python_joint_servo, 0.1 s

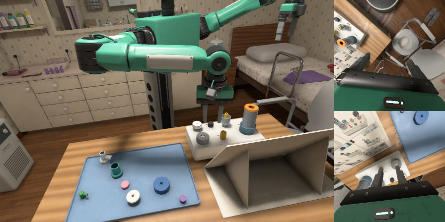R joints 100 49 -102 97 -84 85 95, 613 -278 217, -1 1 -100, -74 -67 0, 36. L joints 121 39 -102 92 -66 97 -128, 597 212 414, 0 0 -100, 0 100 0, 110. Torso joints 646. Base. Camera 927 -697 579, -69 49 -53, 62 78 -8
right.servo_j([1.748, 0.850, -1.772, 1.694, -1.458, 1.487, 1.660])
right.gripper.move(0.036)
left.servo_j([2.104, 0.685, -1.778, 1.602, -1.160, 1.695, -2.242])
left.gripper.move(0.110)
torso.move(0.646)
base.move(0.000, 0.000, 0.000)

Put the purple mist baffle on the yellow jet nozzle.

right.servo_j([1.710, 0.940, -1.778, 1.641, -1.494, 1.471, 1.436])
